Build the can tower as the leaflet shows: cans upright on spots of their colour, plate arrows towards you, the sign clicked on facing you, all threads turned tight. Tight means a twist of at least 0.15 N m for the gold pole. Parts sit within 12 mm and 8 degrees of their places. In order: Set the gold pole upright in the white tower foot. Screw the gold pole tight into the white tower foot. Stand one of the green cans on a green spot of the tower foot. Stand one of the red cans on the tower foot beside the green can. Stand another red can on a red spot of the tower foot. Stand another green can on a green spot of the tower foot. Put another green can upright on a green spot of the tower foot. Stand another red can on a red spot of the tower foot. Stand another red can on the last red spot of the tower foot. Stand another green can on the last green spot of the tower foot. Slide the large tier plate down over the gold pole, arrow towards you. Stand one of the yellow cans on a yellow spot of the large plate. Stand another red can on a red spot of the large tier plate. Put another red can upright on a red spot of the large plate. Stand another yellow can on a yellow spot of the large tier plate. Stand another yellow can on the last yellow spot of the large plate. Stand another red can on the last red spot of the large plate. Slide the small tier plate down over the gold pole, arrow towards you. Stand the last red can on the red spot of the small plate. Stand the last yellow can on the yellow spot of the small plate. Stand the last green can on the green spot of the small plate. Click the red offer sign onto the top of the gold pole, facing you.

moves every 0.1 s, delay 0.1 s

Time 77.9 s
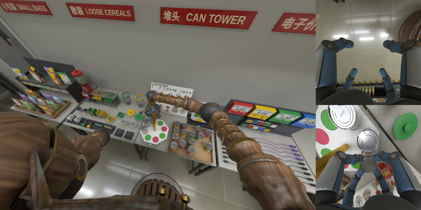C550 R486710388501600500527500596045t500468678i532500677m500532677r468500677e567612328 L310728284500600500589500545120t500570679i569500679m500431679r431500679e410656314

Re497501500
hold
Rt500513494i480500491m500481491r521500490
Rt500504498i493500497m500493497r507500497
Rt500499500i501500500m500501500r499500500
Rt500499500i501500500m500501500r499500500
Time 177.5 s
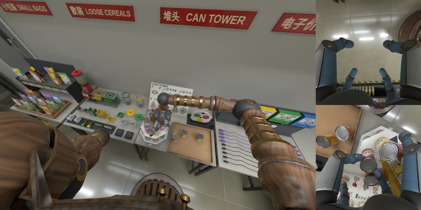C550 R506688360500600500423500564051t500465678i617500677m500536678r371500671e603598324 L310728285500600500589500545120t500570679i569500679m500431679r431500679e410656314

R530480507500511500500t500498500i507500497r496500497
R542485511500515500500t500498501i517500490m500502501r492500494
R550489514500518500500t500498501i519500489m500502501r494500495e532494484
R554494515500519500500t500498501i516500489m500502501r487500490e532495482
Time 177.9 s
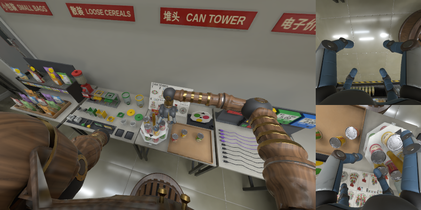C550 R520680365500600500435500576056t500462678i627500671m500537678r369500670e616595318 L310728285500600500589500545120t500570679i569500679m500431679r431500679e410656314

R554498515500519500500i514500490e530497481
R553500515500519500500i510500492m500501500r491500493
R554500515500519499500r495500496
R554501515500518499500i502500498r496500496
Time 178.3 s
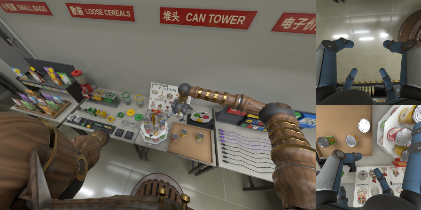C550 R541679371499600500457500590058t500461679i644500660m500539679r359500662e626595311 L310728285500600500589500545120t500570679i569500679m500431679r431500679e409656314

R554502515500518499500i503500497r496500496e519500483
R553503515500519500500r496500496e517499484
R553502515501519500500r497500497e515500485
R553502515501519499500i504500496e513501486
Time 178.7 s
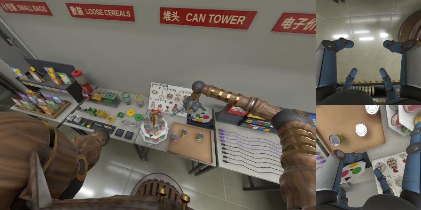C550 R567681379499600499488501599059t500461679i643500660m500539679r358500661e637596301 L310728285500600500589500545120t500570679i569500679m500431679r431500679e409656314

R553503515500518499500e511501488
R551503514500517500500r497500497e509500490
R546503512501516500500i504500496
R536502509501513499500r497500497
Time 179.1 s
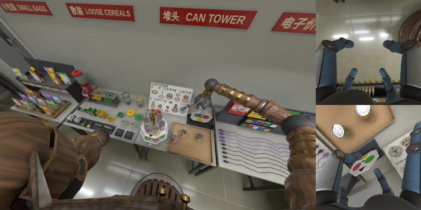C550 R590682386499600499516501599059t500461679i643500660m500539679r360500663e642596295 L310728285500600500589500545120t500570679i569500679m500431679r431500679e409656314

R524501506500509499500r494500495
R512499503
Rr495500496
Rr497500497
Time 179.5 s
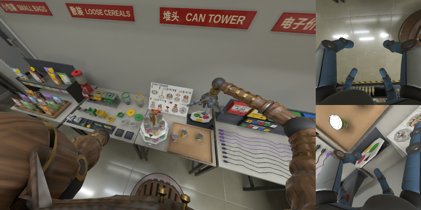C550 R598682388499600499527501596059t500461679i643500660m500539679r357500660e642596295 L310728285500600500589500545120t500570679i569500679m500431679r431500679e409656314

hold
R501500498t500503500i503500497m500498500
R501504497t500505500m500496500
R502507496t500505500m500496500
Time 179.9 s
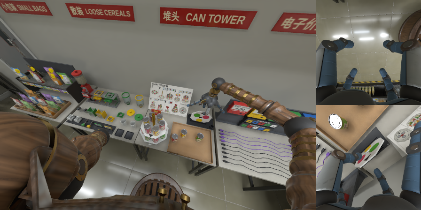C550 R598682388500600499526501597058t500461679i643500660m500539679r354500658e642596295 L310728285500600500589500545120t500570679i569500679m500431679r431500679e409656314

R501511497t500505500m500495500
R501514498t500505500m500495500
R500514499t500505500m500495500
R501510499t500505500m500495500e497503502
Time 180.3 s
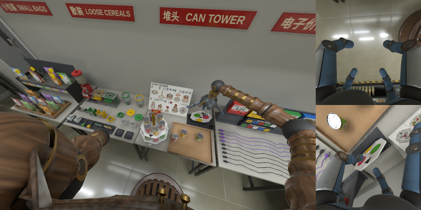C550 R599687388500600499526501596046t500468679i642500661m500534679r354500658e642599294 L310728285500600500589500545120t500570679i569500679m500431679r431500679e409656314

R501505499t500505500m500495500
R501501499501501500500t500505500m500495500
Rt500505500m500495500
R501499498500500500500t500505500m500495500
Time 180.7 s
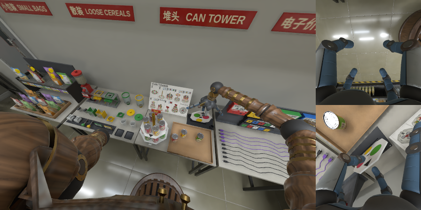C550 R599690388500600500527500596034t500474679i642500661m500528679r354500658e641600294 L310728285500600500589500545120t500570679i569500679m500431679r431500679e409656314

Rt500505500m500495500
R500499499t500505500m500495500
Rt500505500m500495500
Rt500505500m500495500
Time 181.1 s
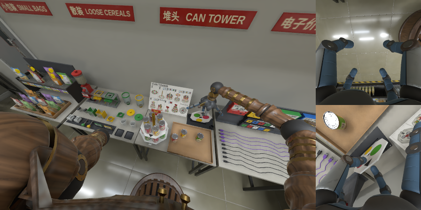C550 R599690388500600500527500596022t500481679i642500661m500522679r354500658e641600294 L310728285500600500589500545120t500570679i569500679m500431679r431500679e409656314

Rt500505500m500494500
Rt500506500m500494500
Rt500506500m500494500
Rt500506499m500494499
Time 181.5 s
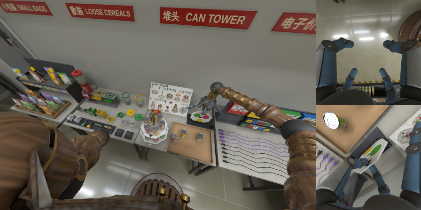C550 R599690388500600500527500596009t500487679i642500661m500516679r354500658e641600294 L310728285500600500589500545120t500570679i569500679m500431679r431500679e409656314

Rt500505499m500494499
Rt500501499m500497498
Rt500513491i501500499m500480487r504500503
Rt500525482i498500502m500464472r507500506
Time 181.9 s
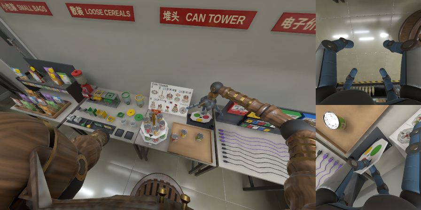C550 R599690388500600500527500596002t500491679i642500661m500512679r354500658e641600294 L310728285500600500589500545120t500570679i569500679m500431679r431500679e409656314

Rt500533474i494500505m500456460r508500506
Rt500531475i493500506r508500506
R501497499i492500506r508500506
R501494499t500530476i493500505r508500505
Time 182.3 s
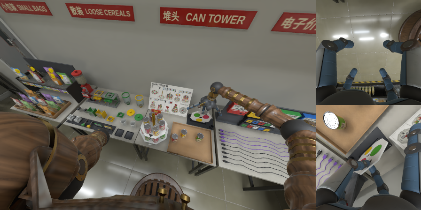C550 R599690388500600500527500596000t500493677i634500667m500511678r365500666e641600294 L310728285500600500589500545120t500570679i569500679m500431679r431500679e409656314

R501485498i495500503r508500505
R500478498i496500503r508500505
R500475499i496500502r508500505
R500478499i496500503r508500505e501488504
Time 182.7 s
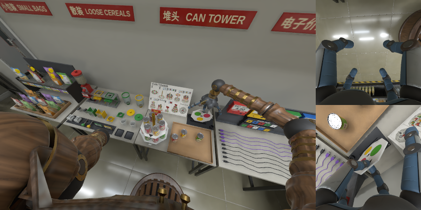C550 R599683387500600500527500596000t500493677i630500670m500511678r373500671e642597294 L310728285500600500589500545120t500570679i569500679m500431679r431500679e409656314

R501487499i499500500r509500504
hold
R501499499r505500502
hold
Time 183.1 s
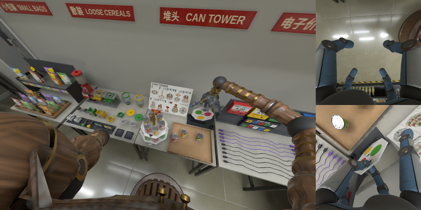C550 R599679388500600500527500596000t500493677i623500675m500511678r383500676e643594294 L310728285500600500589500545120t500570679i569500679m500431679r431500679e409656314

R500498498501500500500
R497495494505500499500
R494491489511500497500
R490487484515500496500
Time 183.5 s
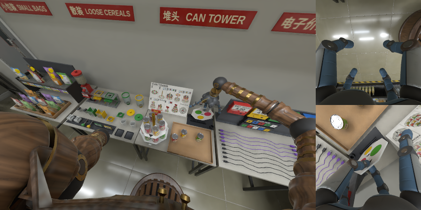C550 R597677386502600508527492596000t500493677i623500675m500511678r384500677e647594289 L310728284500600500589500545120t500570679i569500679m500431679r431500679e409656313

R486484482518500495500
R482484482519500495500e514501477
R479485482518499496500e510503481
R475484483518499496500e505508486
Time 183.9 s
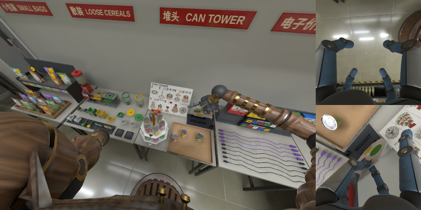C550 R591671381509595531525467591000t500493677i623500675m500511678r384500677e652595281 L310728285500600500589500545120t500570679i569500679m500431679r431500679e409656314

R470484484518500495500e501512492
R465484484519500495500e495514500
R460484484519500495500e490518507
R458484485519500495500e485518515
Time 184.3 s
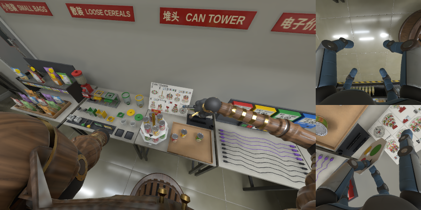C550 R577664375515581556521442579000t500493677i623500675m501511678r384500677e653599277 L310728285500600500589500545120t500570679i569500679m500431679r431500679e409656314

R457484485518500495500e479520521
R455485485518500495500e473522527
R452487484519500495500e466523532
R450490483519500495500e459524536
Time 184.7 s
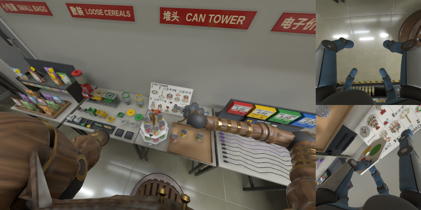C550 R555656368521559578516419557000t500493677i623500675m501511678r384500677e641610289 L310728285500600500589500545120t500570679i569500679m500431679r431500679e409656314

R449492482518500495500e451524538
R448496482517500495500e445523538
R449499482516500495500e443532527
R455501484513501496500e449540511
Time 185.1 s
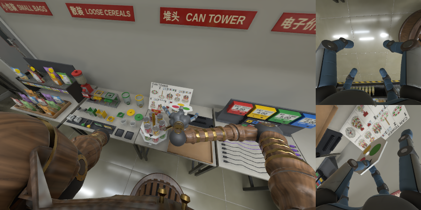C550 R532653361524536590509407535000t500493677i623500675m501511678r384500677e619622303 L310728285500600500589500545120t500570679i569500679m500431679r431500679e409656314

R463501485511501497500e458544495
R465501486511500497500e462547484
R459502485512499497500e457550479
R452502483514499496500e450548476
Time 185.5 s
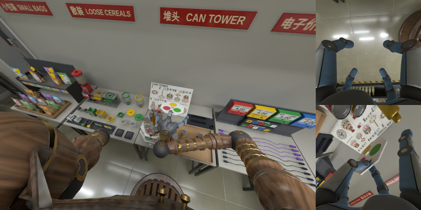C550 R515653356526520594505402519000t500493677i623500675m501511678r384500677e599643298 L310727285500600500589500545120t500570679i569500679m500431679r431500679e409656314

R448502482515500496500e447545472
R447503481515500496500e448543465
R452504483514499496500e454539459
R459505485513498497500e462533457
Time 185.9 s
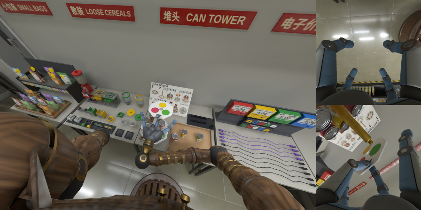C550 R493654348528499596500400499000t500494677i623500675m501511678r384500677e577662283 L310728285500600500589500545120t500570679i569500679m500431679r431500679e410656314

R473508490509498498500e475524463
R486512495505499498500e486515472
R495508499e495507485
hold
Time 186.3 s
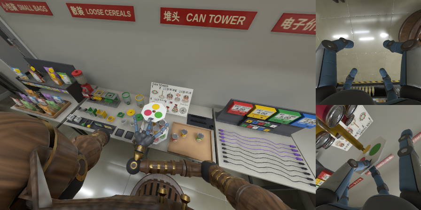C550 R484657346527490596497400491000t500494677i623500675m501511678r384500677e569670270 L310728285500600500589500545120t500570679i569500679m500431679r431500679e410656314

R501500500
R501499500501499500500t500529477m499456460
hold
hold
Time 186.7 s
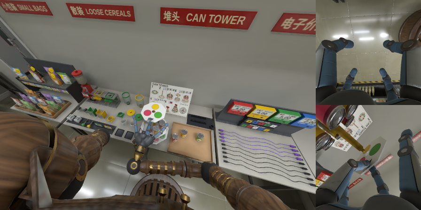C550 R484658346526490596497401490000t500494677i623500675m501511678r384500677e569669271 L310728285500600500589500545120t500570679i569500679m500431679r431500679e410656314

R501504498501500501500e496503492
R500508497501501502500e494507485
R500511497501501502500e493509480
R500514498e495509477
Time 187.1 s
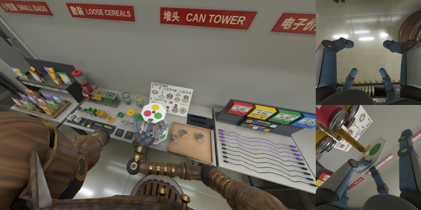C550 R484661345527490596500401489000t500494677i623500675m501511678r384500677e568672265 L310728285500600500589500545120t500570679i569500679m500431679r431500679e410656314

R501513499e496506480
R501510499e497504486
R501509499e498503492
R501509499
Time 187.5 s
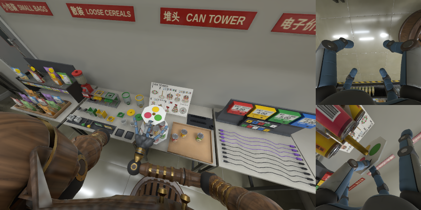C550 R484666346527489596500401489000t500493677i623500675m501511678r384500677e567674259 L310728285500600500589500545120t500570679i569500679m500431679r431500679e410656314

R501511499
R501513498
R501508498
hold
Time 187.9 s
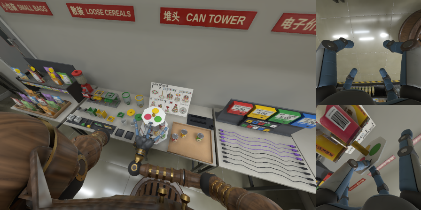C550 R484671345527489596500401489000t500493677i623500675m501511678r384500677e567674258 L310728285500600500589500545120t500570679i569500679m500431679r431500679e410656314

hold
hold
R501509499
R501519499
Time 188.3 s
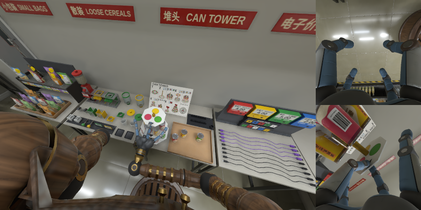C550 R484673346527490596500401489000t500494677i623500675m501511678r384500677e567674258 L310728285500600500589500545120t500570679i569500679m500431679r431500679e410656314

R501526498
R502529498501499499500
R501524499
R501517500
